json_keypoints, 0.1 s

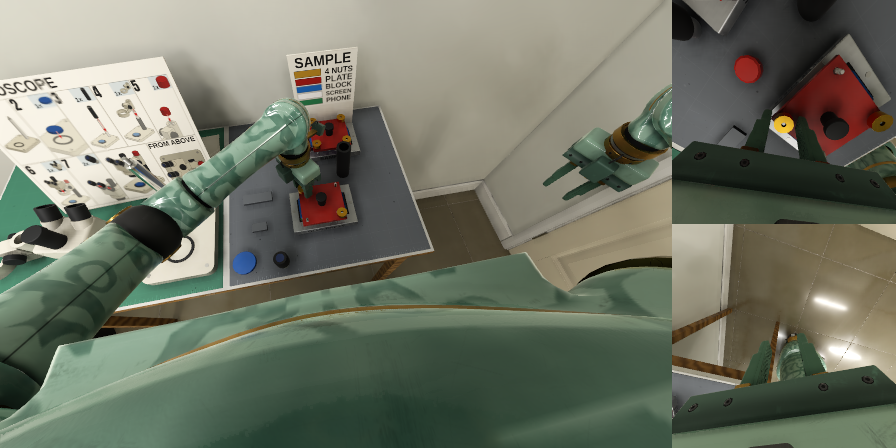R 301 -553 138, 1 0 -100, -87 -49 -1, 37. L 462 10 59, -1 0 -100, -86 -51 1, 34. Base. Camera 122 -12 574, 39 -8 -92, -19 -98 0
{"right": {"points": [299.7, -553.2, 258.4, 326.2, -539.6, 138.8, 276.6, -567.2, 138.1]}, "left": {"points": [462.7, 10.5, 179.1, 438.4, -3.5, 59.3, 485.2, 24.3, 58.9]}, "base": [0.0, 0.0, 0.000]}

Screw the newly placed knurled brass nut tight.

{"right": {"points": [299.3, -552.8, 258.8, 325.8, -539.2, 139.1, 276.3, -566.9, 138.5]}, "left": {"points": [462.4, 9.6, 179.3, 445.7, -14.6, 59.3, 477.5, 34.9, 59.3]}, "base": [0.0, -0.1, 0.000]}
